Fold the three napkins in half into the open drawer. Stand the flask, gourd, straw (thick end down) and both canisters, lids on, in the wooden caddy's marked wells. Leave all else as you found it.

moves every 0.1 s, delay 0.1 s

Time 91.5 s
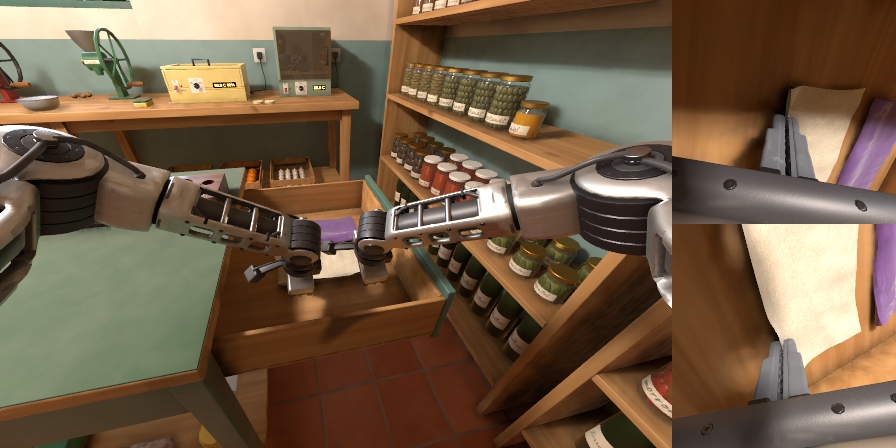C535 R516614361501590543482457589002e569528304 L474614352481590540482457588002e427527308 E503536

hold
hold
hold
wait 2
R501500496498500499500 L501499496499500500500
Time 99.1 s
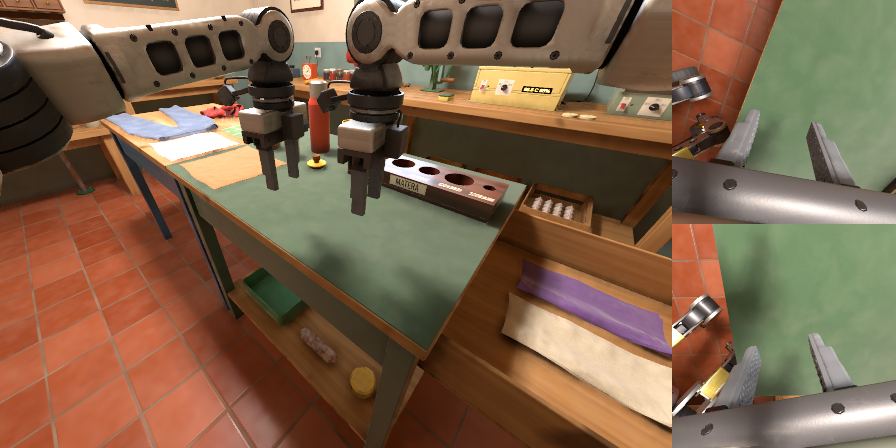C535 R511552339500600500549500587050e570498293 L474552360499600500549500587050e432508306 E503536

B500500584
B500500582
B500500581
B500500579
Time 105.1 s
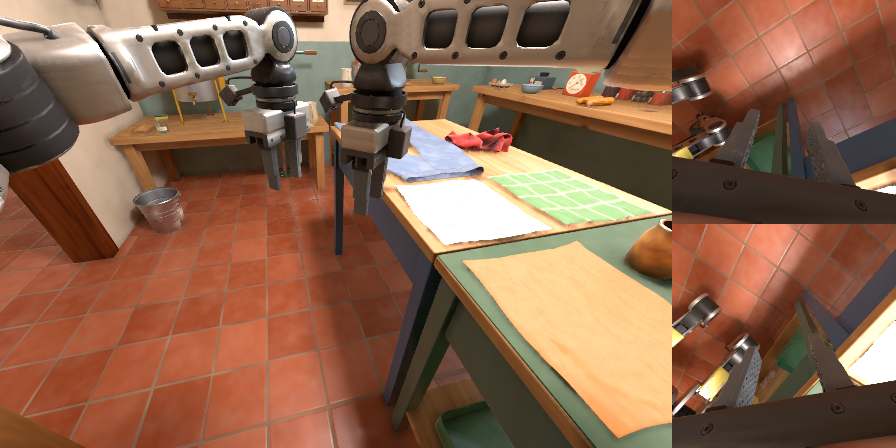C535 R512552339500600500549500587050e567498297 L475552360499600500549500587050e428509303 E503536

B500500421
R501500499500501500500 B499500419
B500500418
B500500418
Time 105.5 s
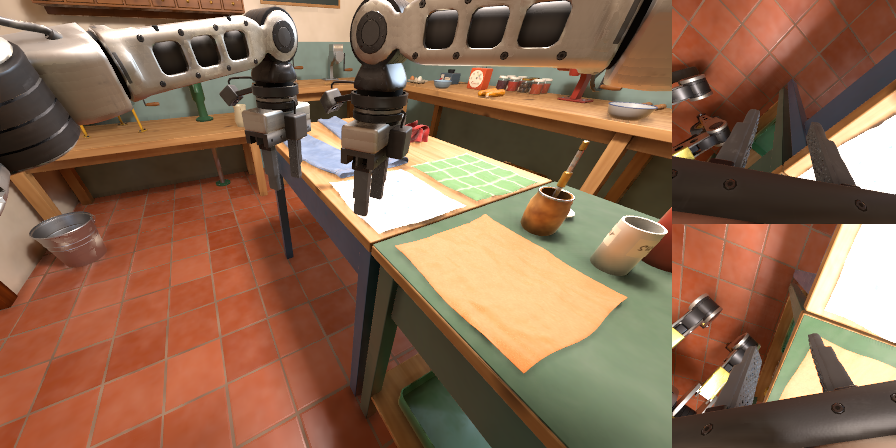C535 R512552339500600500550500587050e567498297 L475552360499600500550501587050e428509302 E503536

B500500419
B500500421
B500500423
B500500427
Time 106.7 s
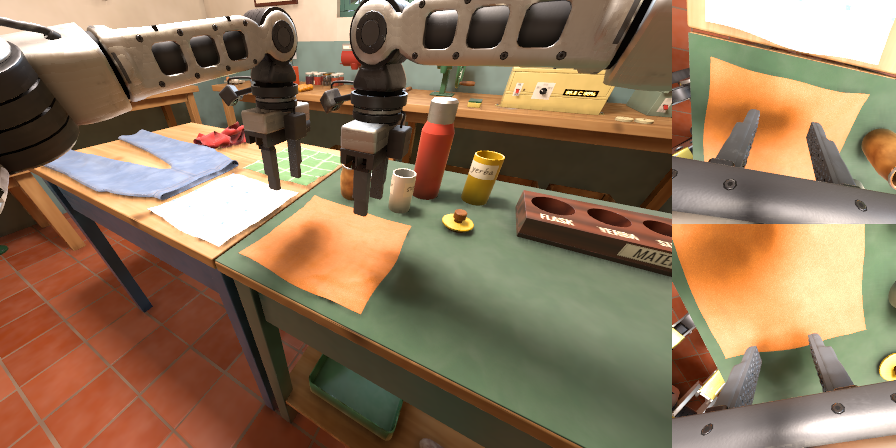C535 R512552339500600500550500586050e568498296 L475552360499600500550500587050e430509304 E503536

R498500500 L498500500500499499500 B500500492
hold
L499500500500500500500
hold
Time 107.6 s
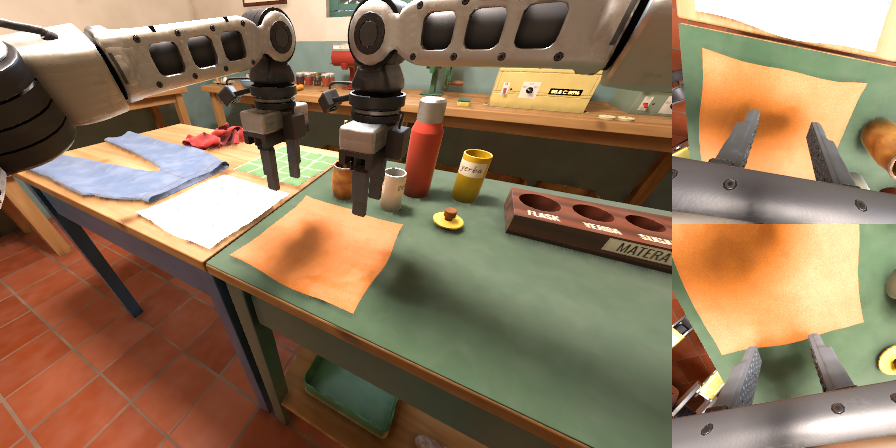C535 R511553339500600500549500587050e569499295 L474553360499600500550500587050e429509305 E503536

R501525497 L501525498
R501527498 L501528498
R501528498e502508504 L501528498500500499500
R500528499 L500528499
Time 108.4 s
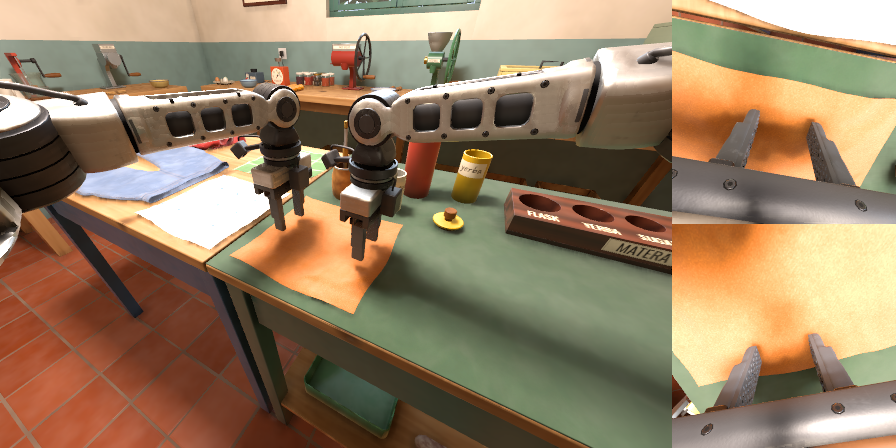C535 R512575337500600500550500587050e571507298 L475575359500600500550500587050e425519306 E503536

L500502500
L500500500
hold
L500500500
R500501500 L500501500
R500502500 L500503500
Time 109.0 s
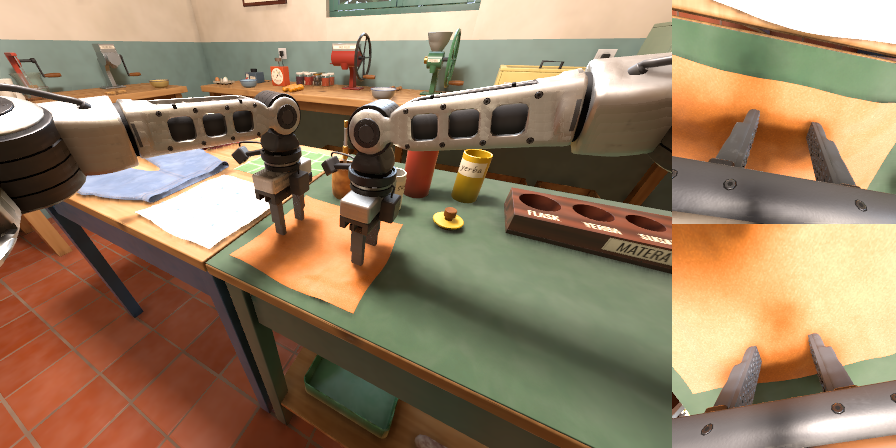C535 R512576337500600500549500587050e571508299 L475576359500600500550500587050e425519306 E503536

R500503500 L500504500
R500503500 L500504500
R500503500 L500503500
R500503500 L500504500
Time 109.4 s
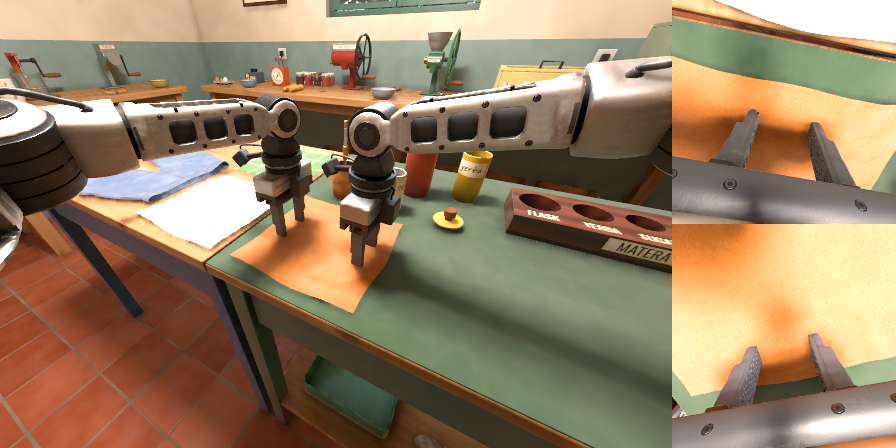C535 R512577337499600500549500587050e571509299 L475578359500600500550500587050e425520306 E503536

R500503500
R500504500
L500505500
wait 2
R500503500500500499492 L500504500500500500492
hold
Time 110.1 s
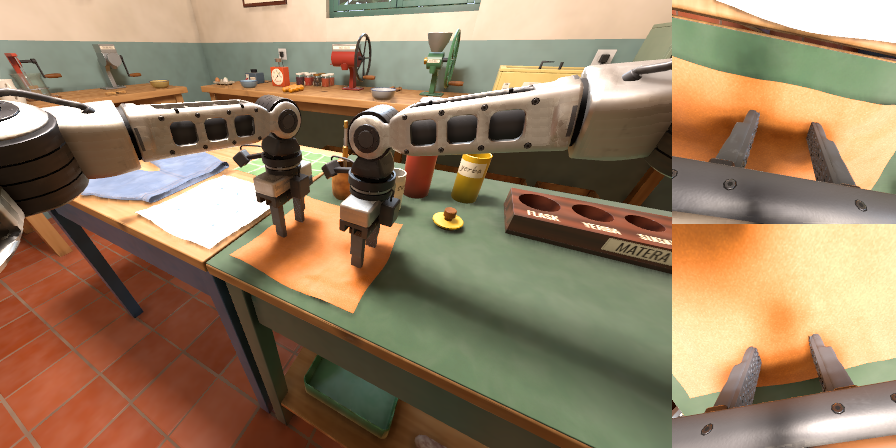C535 R512578338499600500549500587050e571509299 L475578359500600500550500587050e425520307 E503536

hold
R501503501500501500492 L500504500500500500492
hold
R501504501500500500492 L500504501500500500492
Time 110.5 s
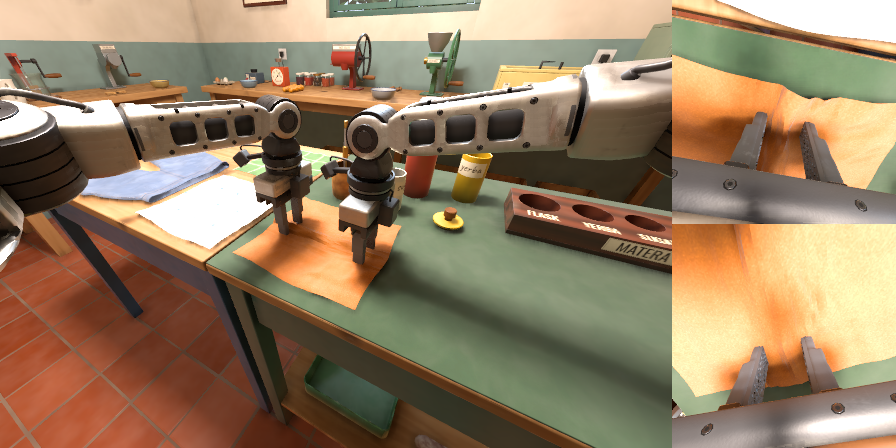C535 R511578337500600500550500587035e571509299 L475578359500600500550500587035e425520307 E503536

hold
R501503501500500500492 L500504501499500500492
hold
R501503500500500500492 L500504500500500500492
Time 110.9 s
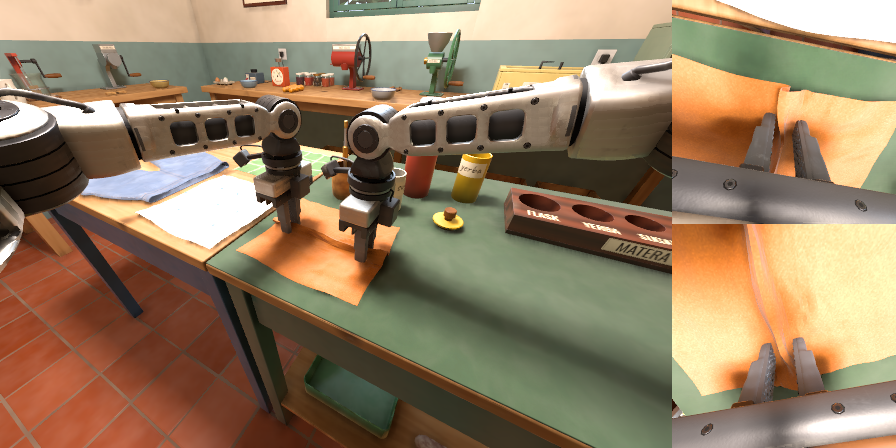C535 R511578338500600500550500587020e571509299 L475578359500600500550500587019e425520307 E503536

hold
R500503500499500499495 L500504500500500500495
hold
R500503500500500500497 L500504500500500500497
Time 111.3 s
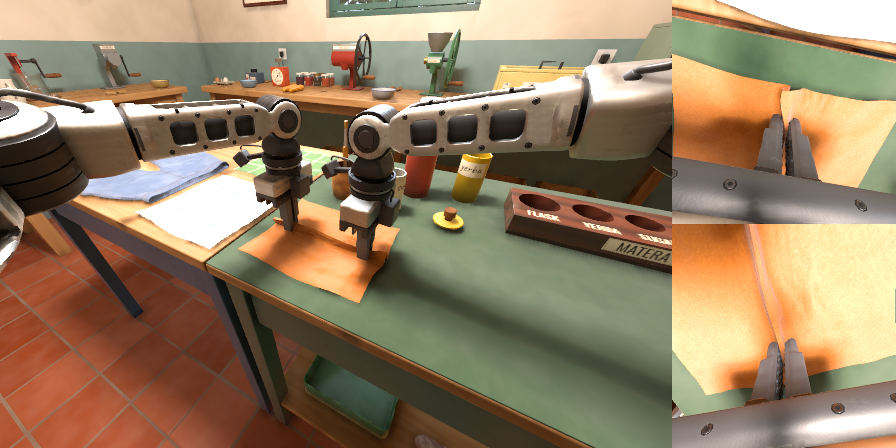C535 R511578338500600500550500587005e571509299 L475578359500600500550500587005e425520307 E503536

hold
L500503500
hold
R500504500 L500503500499500500497
hold
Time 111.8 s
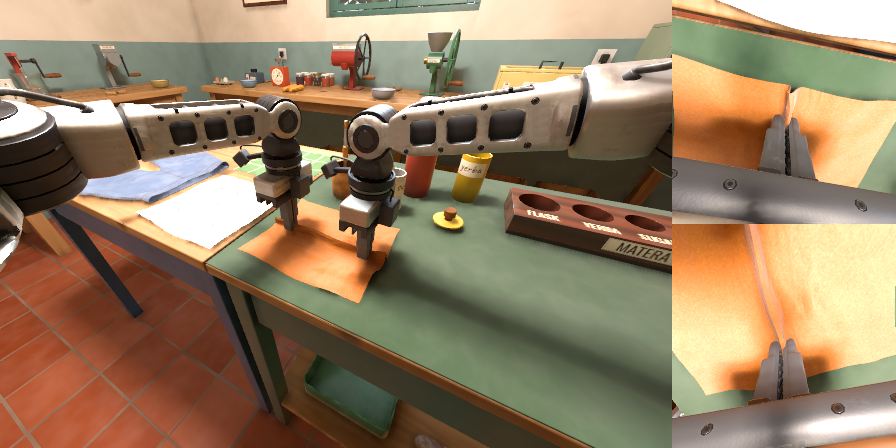C535 R511578338500600500550500587002e571509299 L475578359500600500549500587002e425520307 E503536

R500503500
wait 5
R500504500
hold
R500503500
hold
hold
R500498500 L500498500
R500493500 L500492500
R500484501 L500483500
R500478501 L500478500
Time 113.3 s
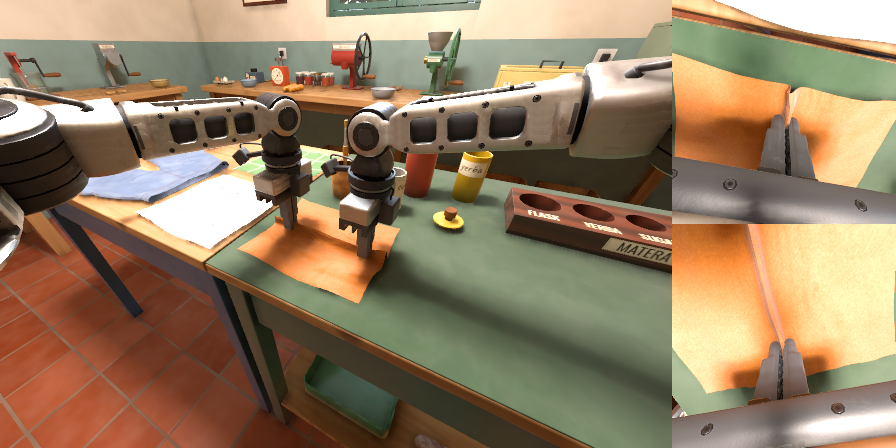C535 R511577337500600500550500587002e571508299 L475576358500600500549501587002e425520306 E503536

R501476500 L500477501
R500476500 L500477501500501500500
R500477500e497488496 L500476500
R500477500 L500477500
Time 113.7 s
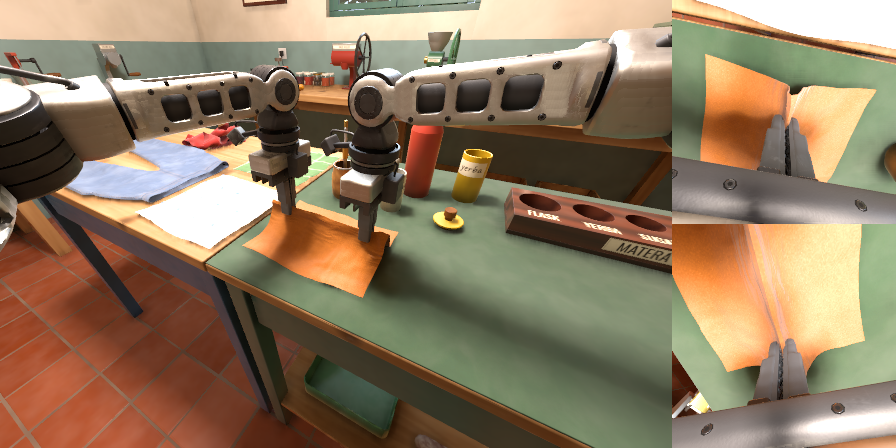C535 R512567338500600500550500587002e571505298 L475566359500600500550500587002e426516306 E503536

R500477500 L500477500
R500477500499500500500 L500477500
R500477500 L499477500e505487497
R500476500 L500477500
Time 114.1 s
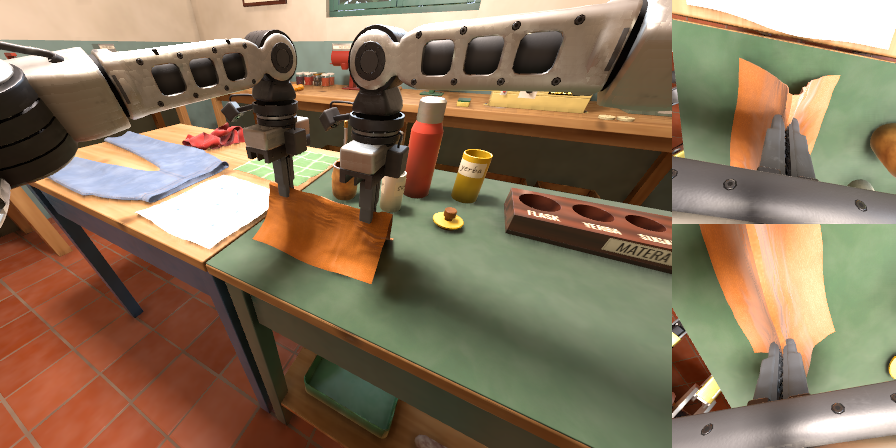C535 R511557338500600500550500587002e570501296 L475556359500600500550500586002e428512305 E503536

R500476500 L500477500
R500478501 L500478500
R500482500e495491496 L500482500
R500487500 L500487500
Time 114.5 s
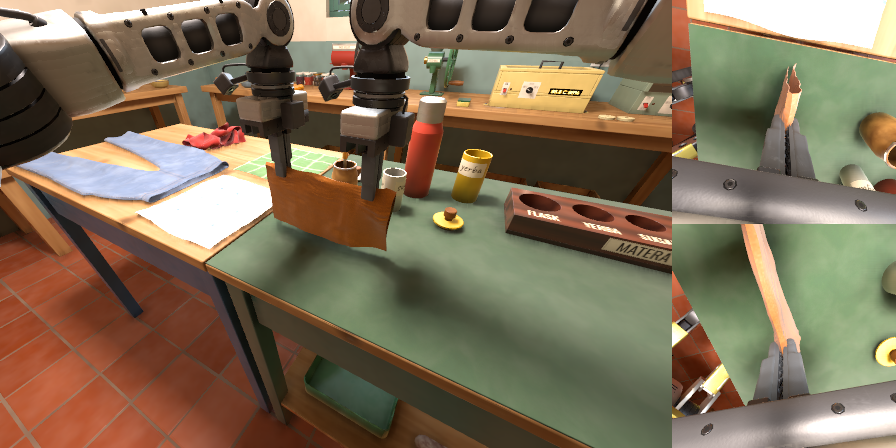C535 R511546338500600499550501587002e569497294 L474546359500600500550500586002e430507304 E503536

R500494500 L500493500
R500498500
hold
hold
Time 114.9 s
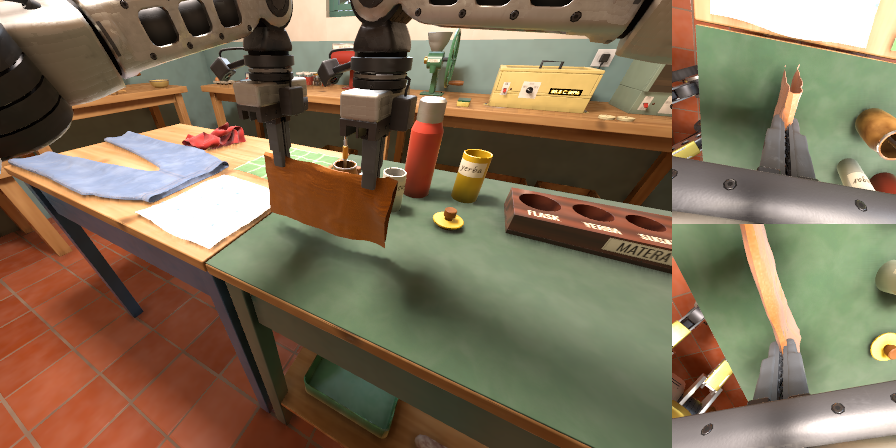C535 R511543338500600499550501587002e568495293 L475543359500600500550500586002e432505303 E503536

hold
hold
hold
hold
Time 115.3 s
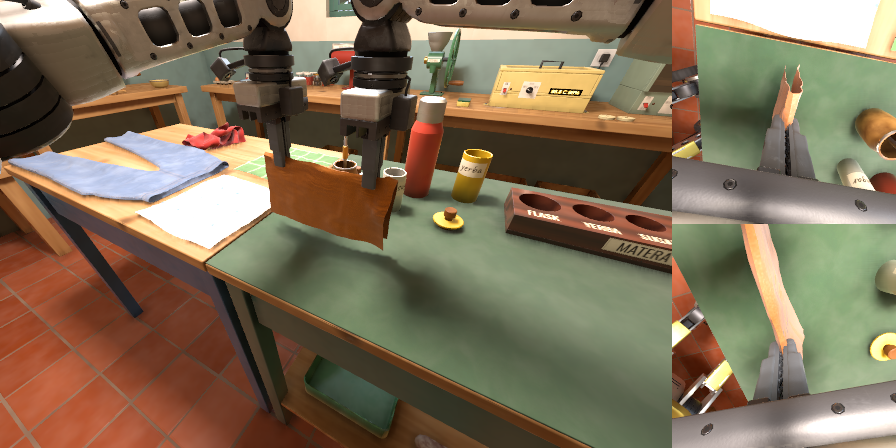C535 R512543338500600499550501587002e568495293 L475543359500600500550500586002e432505303 E503536

hold
hold
hold
hold
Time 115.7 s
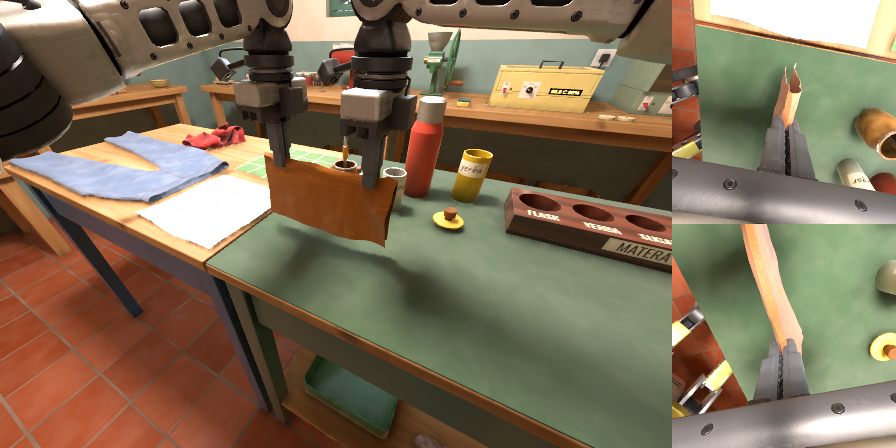C535 R512543338500600499550501587002e568495293 L475543359500600500550500586002e432505303 E503536

hold
hold
hold
hold
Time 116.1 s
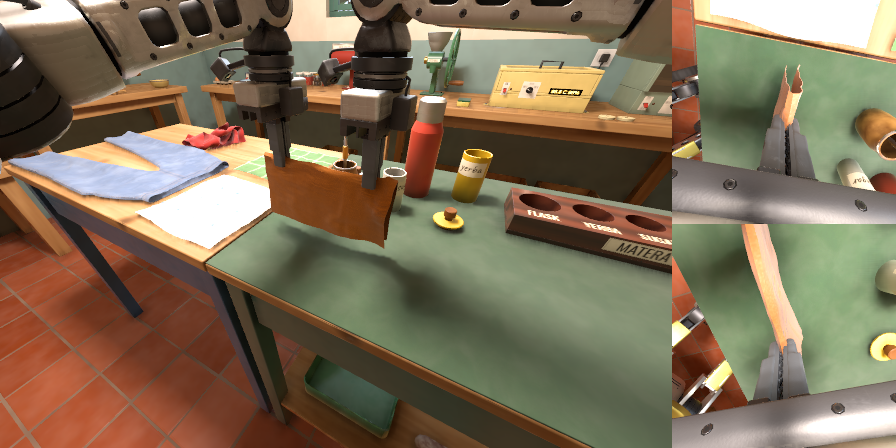C535 R512543338500600499550501587002e568495293 L475543359500600500550500586002e432505303 E503536

hold
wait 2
B500500501
B500500506
B500500515
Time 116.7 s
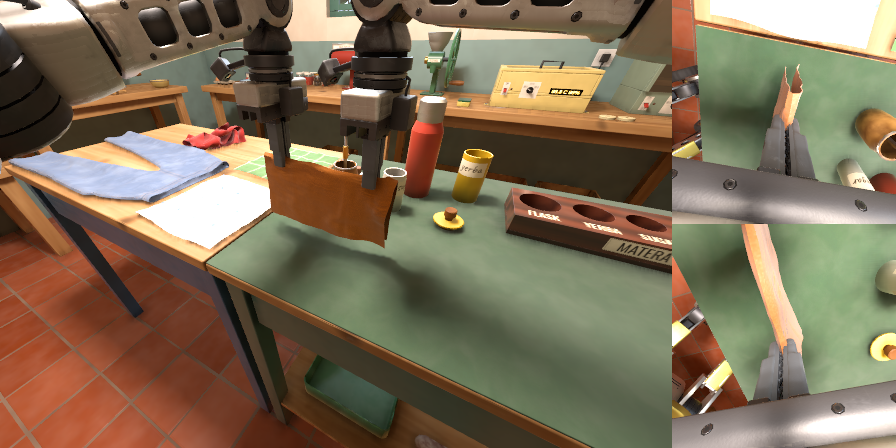C535 R511543338500600499550501587002e568495293 L475543359500600500550500586002e432505304 E503536

B500500524
R499500500 L499500500 B500500532
B500500540
L499500500 B500500548
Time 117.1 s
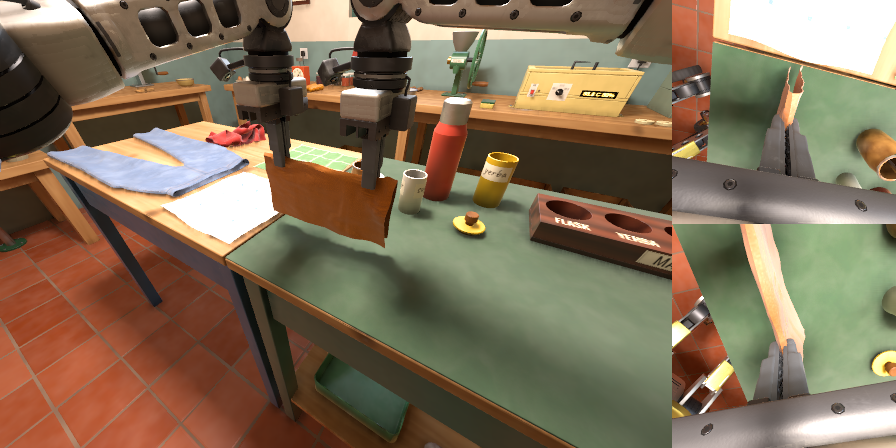C535 R511543338500600499550501587002e569495292 L474543359500600500550500586002e433505304 E503536

L499500500 B500500555
R499500500 L499500500 B500500561
B500500566
L499500500 B500500571
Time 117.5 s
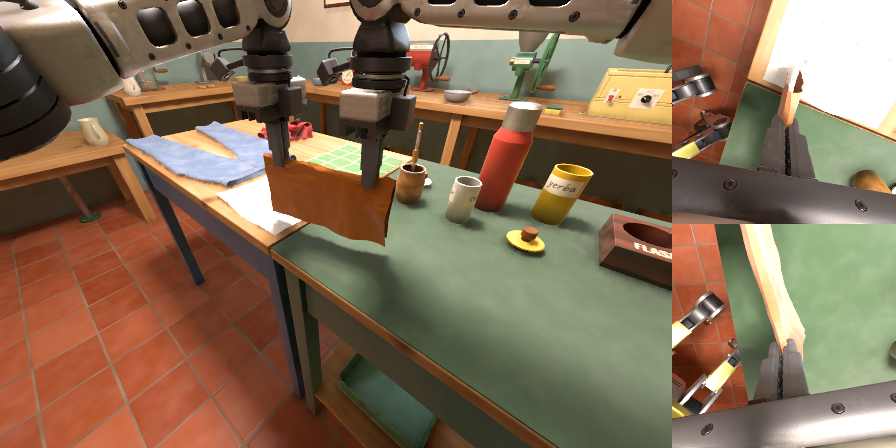C535 R511543338500600499550501587002e569495292 L474543359500600500550500586002e433505305 E503536

B500500575
B500500578
R500500500 B500500581
L500499500500499500500 B500500582
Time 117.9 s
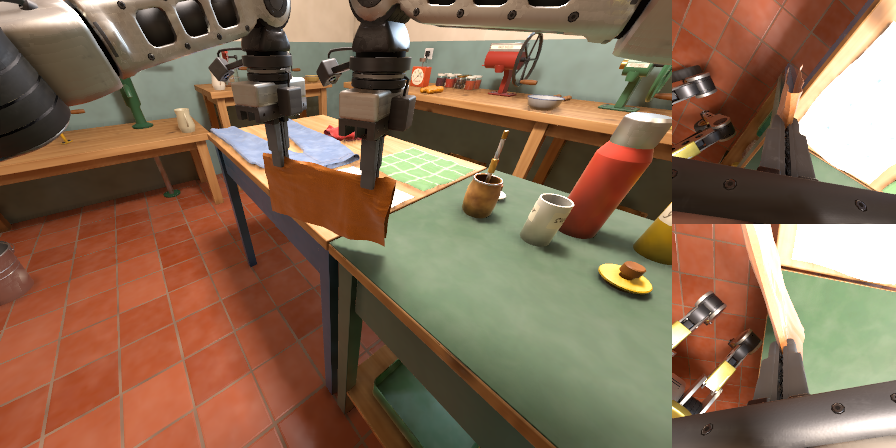C535 R511543338500600499550501587002e570495291 L474543359500600500550500586002e434505305 E503536

B500500582
B500500582
B500500581
B500500578
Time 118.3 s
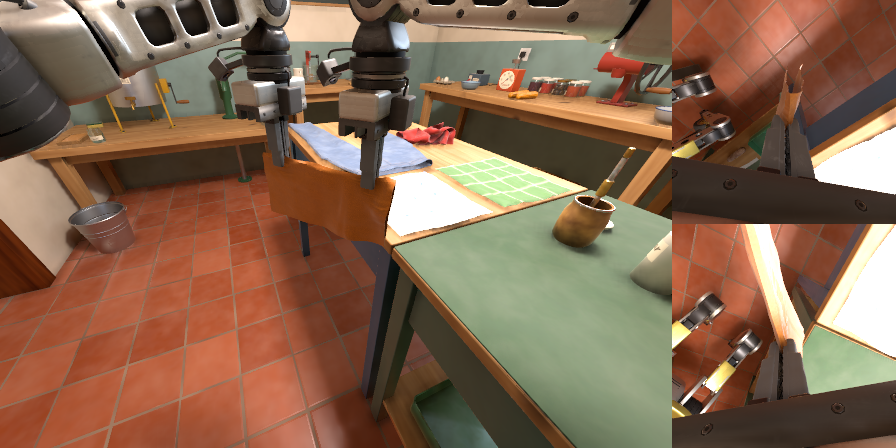C535 R511543338500600499550501587002e570495291 L474543359500600500550500587002e434505305 E503536

B500500574
B500500570
B500500565
B500500560
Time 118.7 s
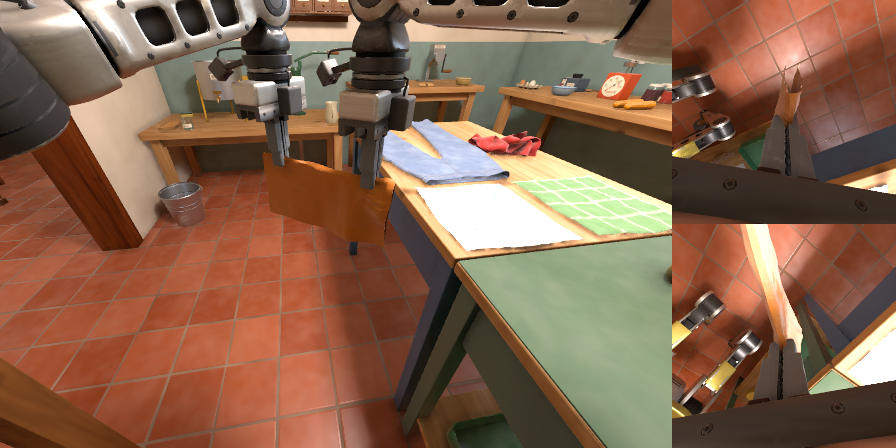C535 R511543338500600499550501587002e569495292 L474543359500600500550500587002e433505305 E503536

B500500553
B500500546
R501500500 L501500500 B500500538
B500500530
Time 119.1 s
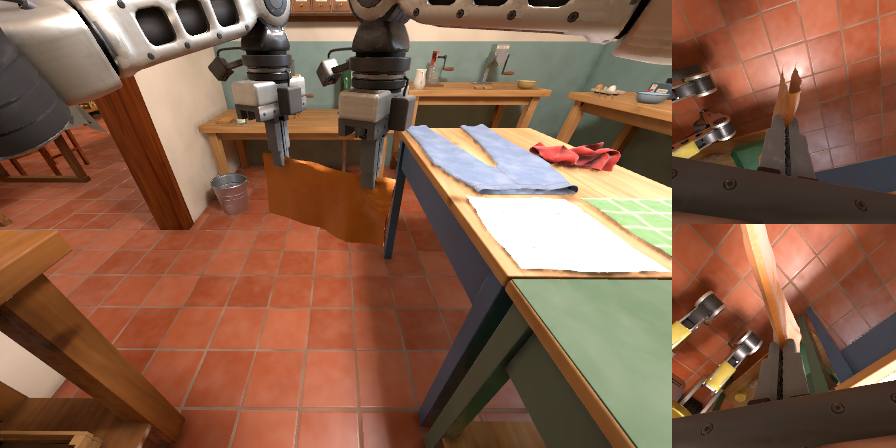C535 R511543338500600499550501587002e568495293 L474543359500600500550500587002e433505304 E503536

B500500522
R501500500 L500500500500501500500 B500500514
L501500500 B499500505
R501500500 B493500500
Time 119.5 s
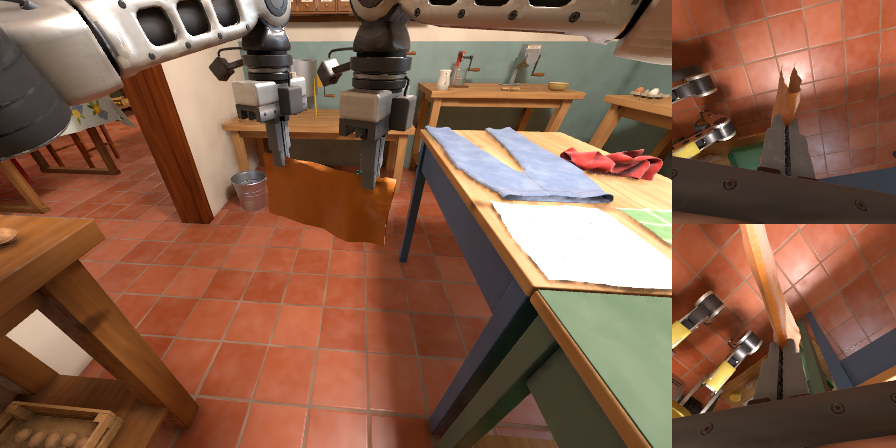C535 R511543338500600499550501587002e568495293 L474543359500600500550500586002e432505304 E503536

B482500499
B469500500
R500499498 B457500500
B448500500
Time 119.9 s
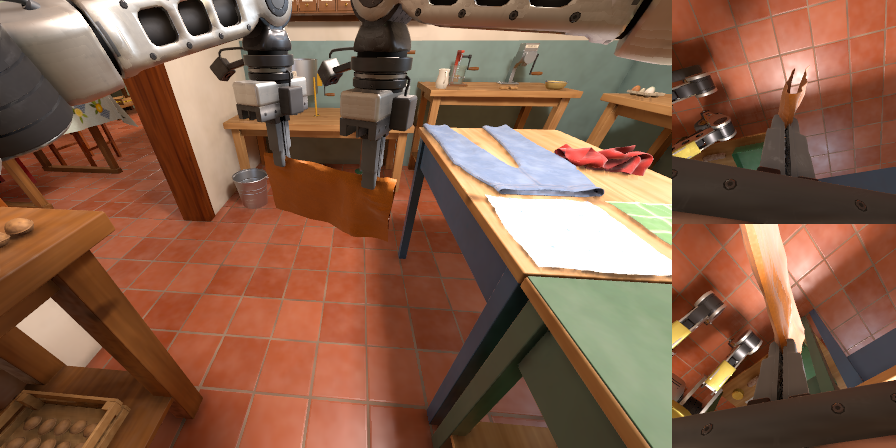C535 R511543338500600499550501587002e568495296 L475543359500600500550500586002e432505306 E503536

B442500500
B437500500
B435500500
L500500500 B436500500
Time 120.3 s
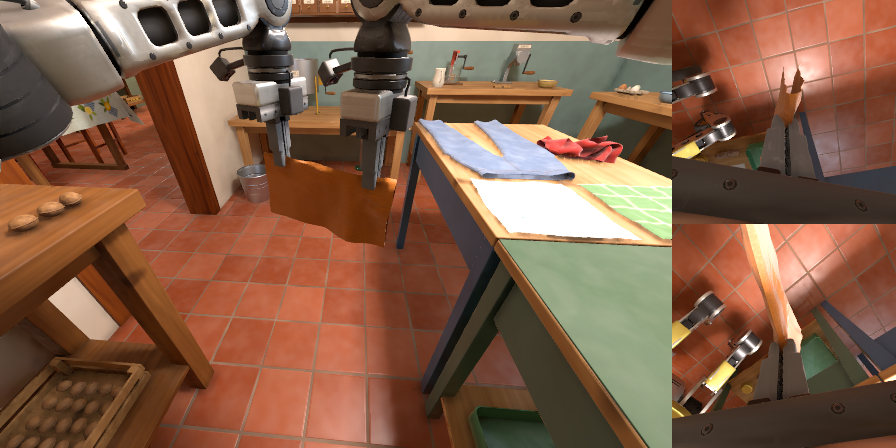C535 R511543338500600499550501587002e568495297 L475543359500600500550500586002e432505307 E503536

B439500500
B444500500
B452500500
B462500500
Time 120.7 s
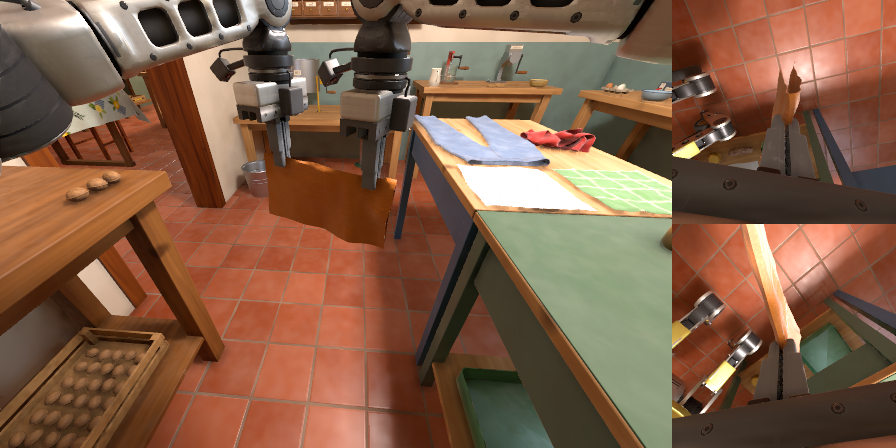C535 R511543338500600500550500587002e568495296 L475543359500600500550500586002e432506306 E503536

B473500500
B485500500
hold
hold
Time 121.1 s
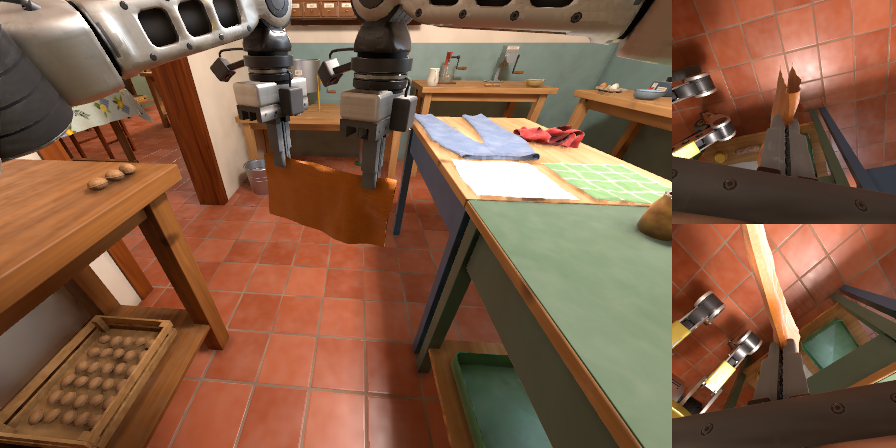C535 R511543338500600500550500587002e568495294 L475543359500600500550500586002e432506304 E503535

B500500500
B497500500
B495500500
B495500500
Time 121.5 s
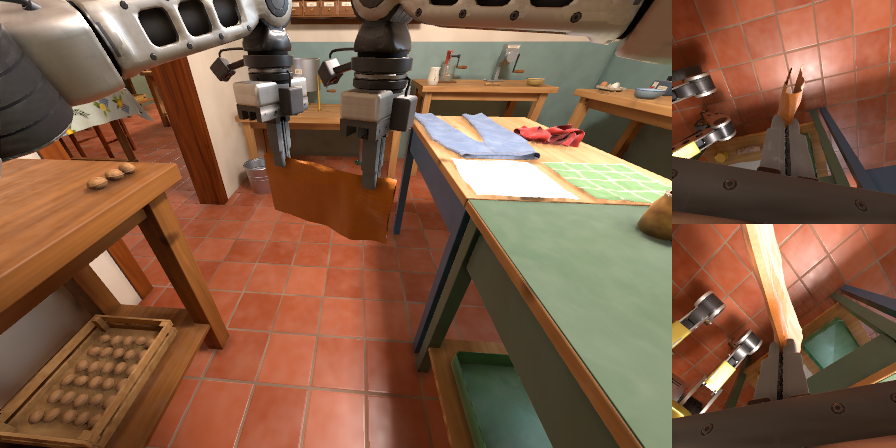C535 R511543338500600499550501587002e568495294 L475543359500600500550500586002e432505304 E503536

B494500500
B494500500
B493500500
B492500500
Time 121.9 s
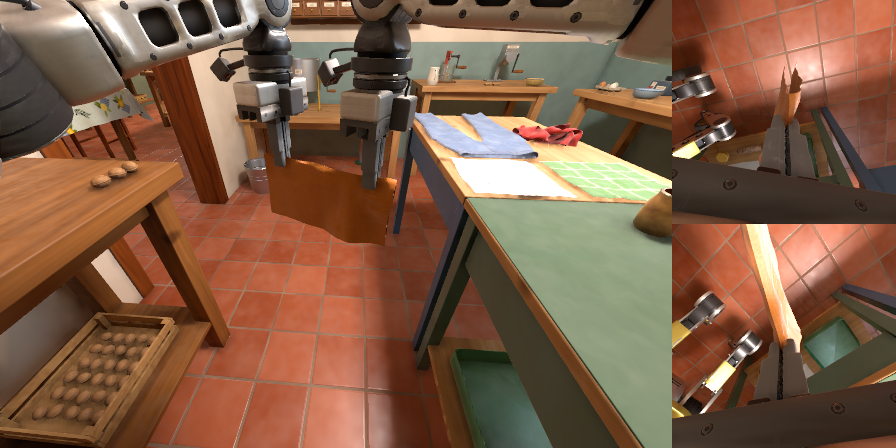C535 R511543338500600499550501587002e568495294 L475543359500600500550500586002e432505304 E503536

B491500500
B491500500
B491500500
B491500500
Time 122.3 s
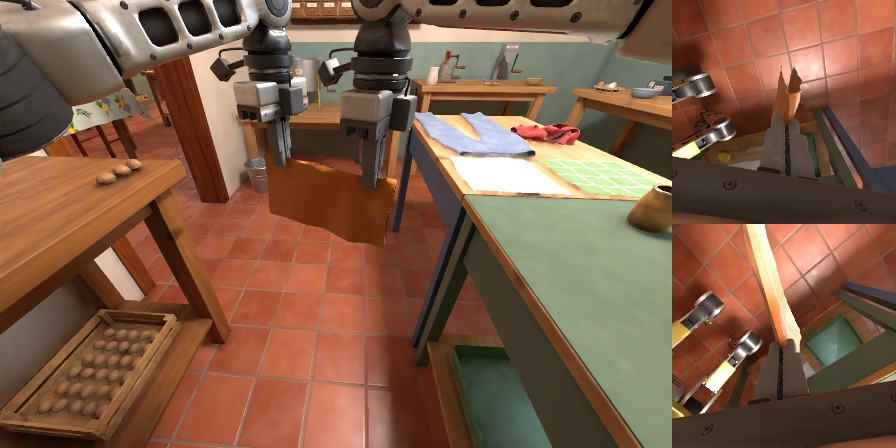C535 R511543338500600499550501587002e568495294 L475543359500600500550500586002e432505304 E503536

B490500500
B489500500
B489500500
B489500500
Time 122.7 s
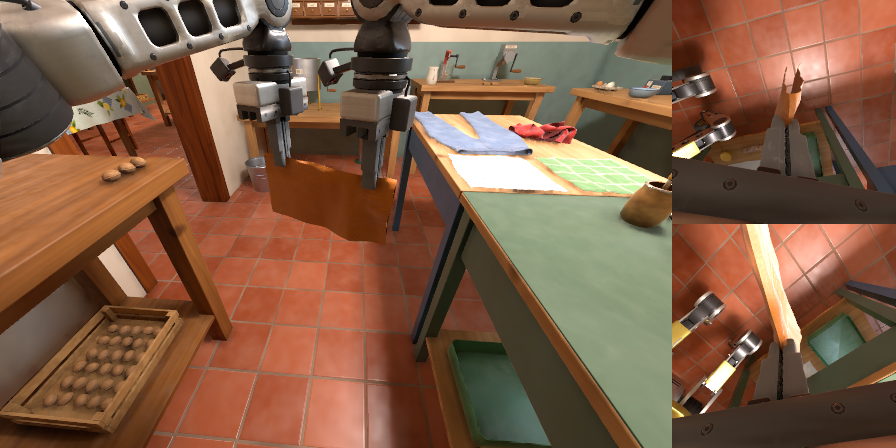C535 R511543338500600499550501587002e568495294 L475543359500600500550500586002e432505304 E503536

B490500500
B490500500
B489500500
B489500500
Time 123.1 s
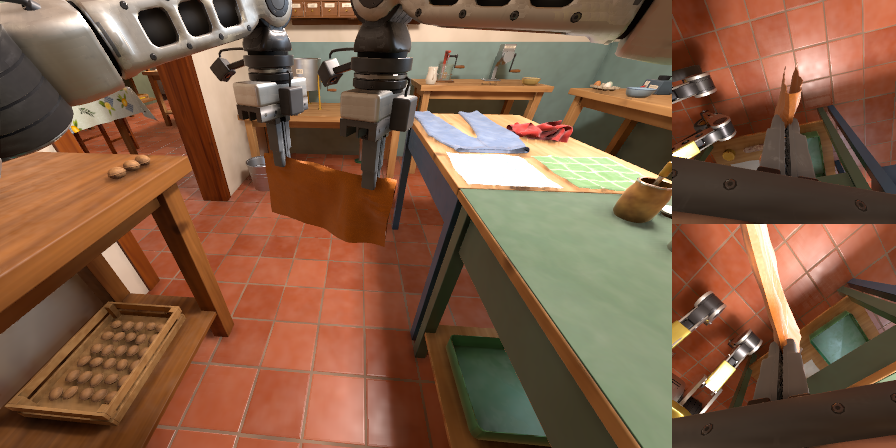C535 R511543338500600499550501587002e568495294 L475543359500600500550500586002e432505304 E503536

B490500500
B491500500
B491500500
B491500500
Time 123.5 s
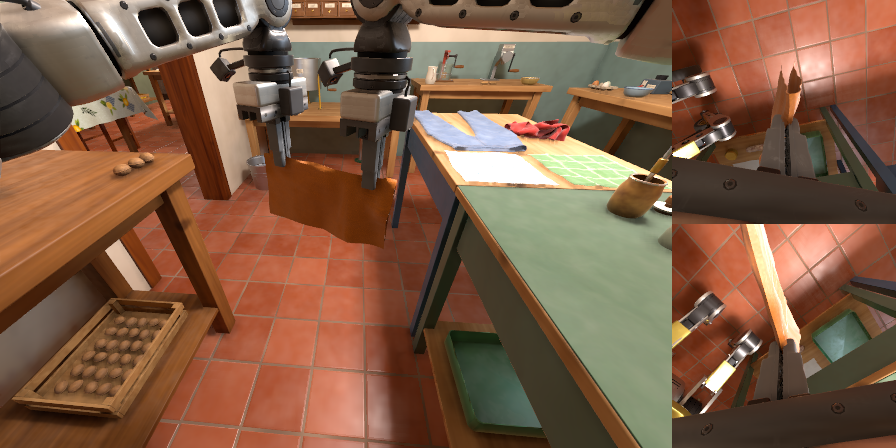C535 R511543338500600499550501587002e568495294 L475543359500600500550500586002e432505304 E503536

B491500500
B492500500
B493500500
B494500500
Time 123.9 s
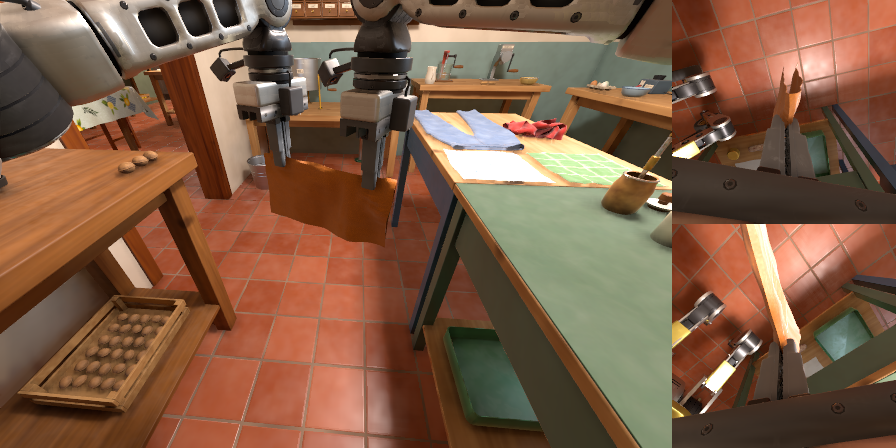C535 R511543338500600499550501587002e568495294 L475543359500600500550500586002e432505304 E503536

B495500500
B496500500
B497500500
B497500500
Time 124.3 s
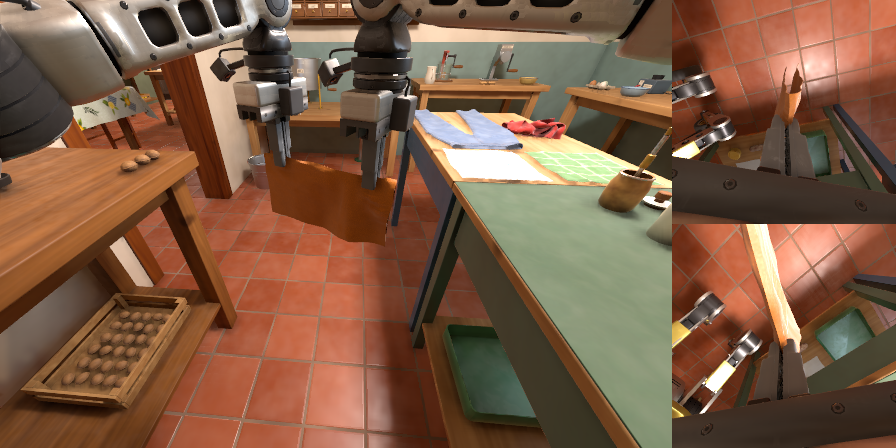C535 R511543338500600499550501587002e568495294 L475543359500600500550500586002e432505304 E503536

hold
hold
hold
hold
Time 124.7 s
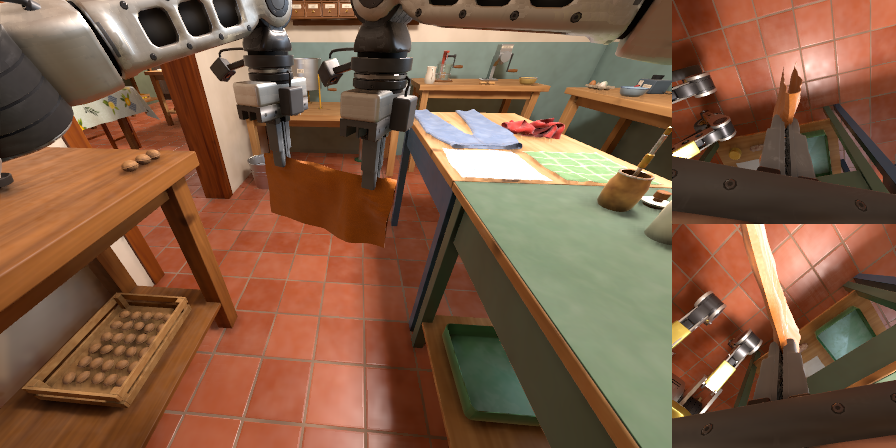C535 R511543338500600499550501587002e568495293 L475543359500600500550500586002e432505303 E503536

hold
hold
hold
hold
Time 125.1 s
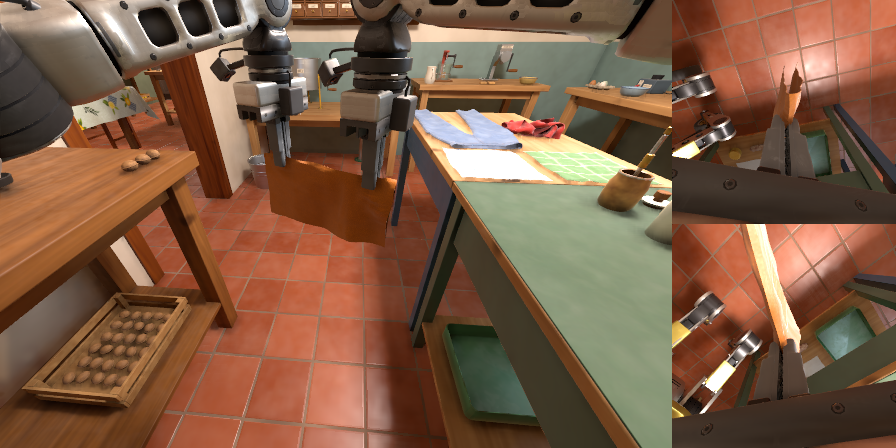C535 R511543338500600499550501587002e568495293 L475543359500600500550500586002e432505303 E503536

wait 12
B500500498
B500500488
B500500473
L502500500 B500500458
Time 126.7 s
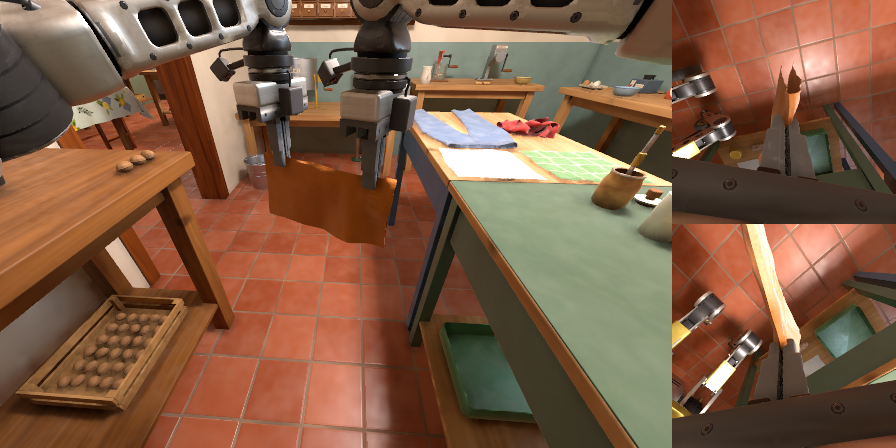C535 R512543338500600499550500587002e567495294 L475543359500600500550500586002e431505303 E503536

R502500500 B500500445
B500500436
L501500500 B500500431
B500500430
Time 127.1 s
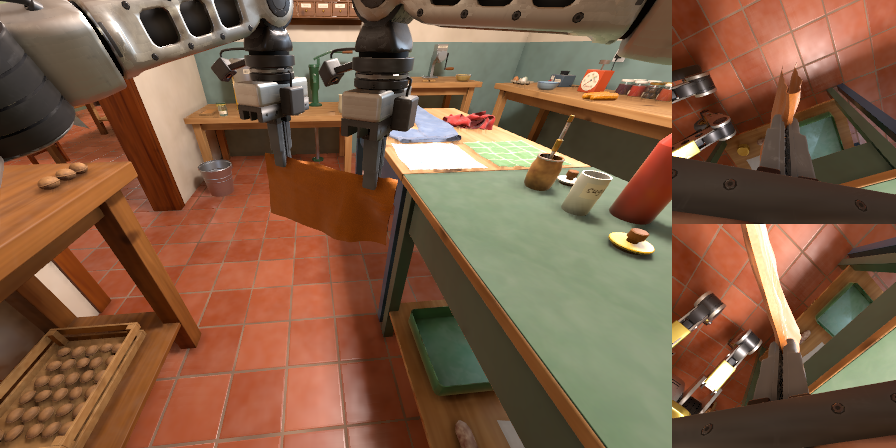C535 R512543338500600499550501587002e566495295 L475543359500600500550500586002e430505302 E503536

B500500432
B500500438
B500500449
B500500462
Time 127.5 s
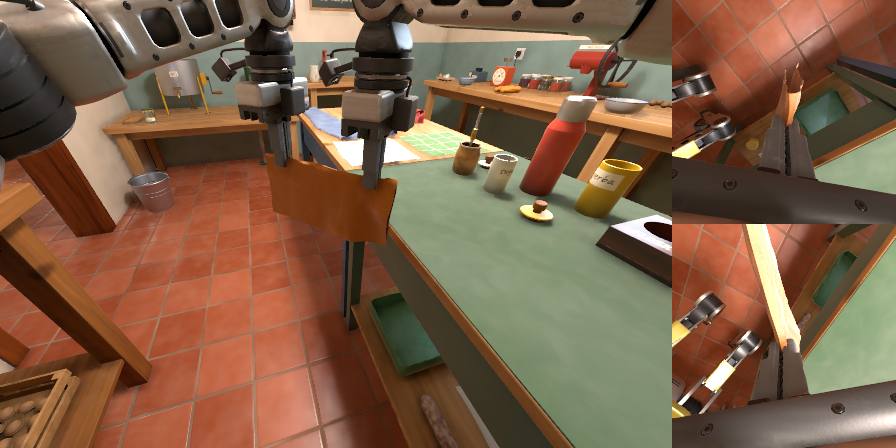C535 R512543338500600499550501587002e567495295 L475543359500600500550500586002e431505302 E503536

L499500500 B500500477
R499500500 L498500500 B499500493
R498500500 B496500507
B489500518
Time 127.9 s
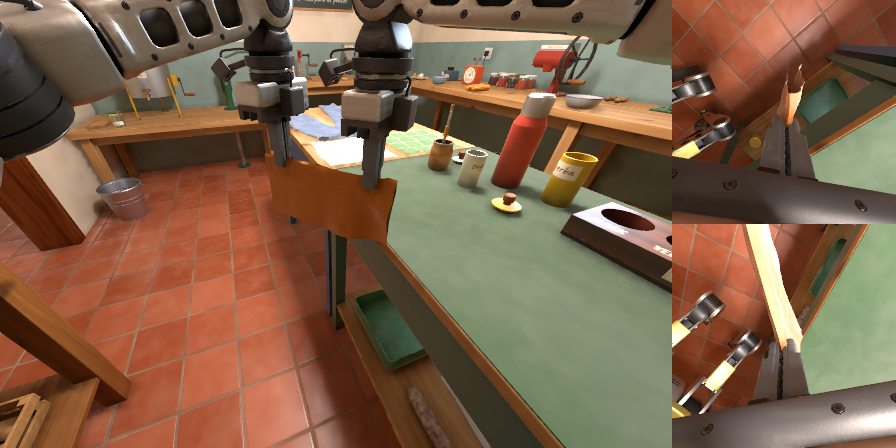C535 R512543338500600499550501587002e568495293 L475543359500600500550500586002e432505304 E503536

B482500529
L499499499 B475499539
R499499500 L498499499 B469498549
B464498557
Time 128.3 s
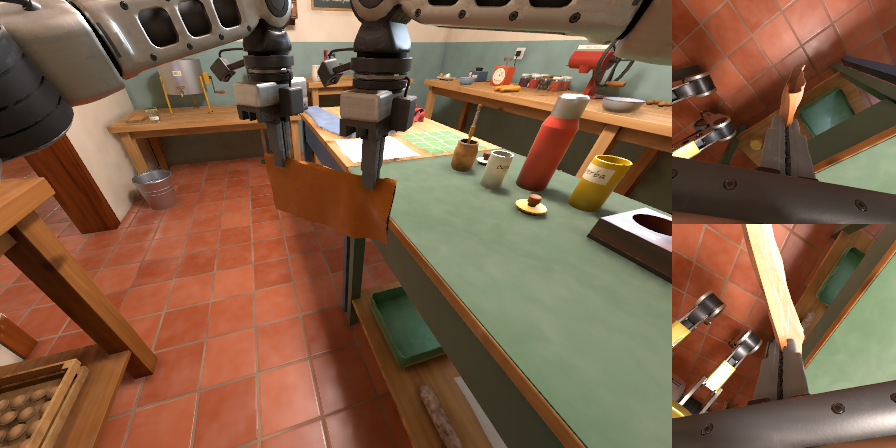C535 R511543338500600499550501587002e569495294 L474543359500600500550500586002e433506306 E503536

R499499499 L499499499 B460498565
B456497571
B454497575
B452497577
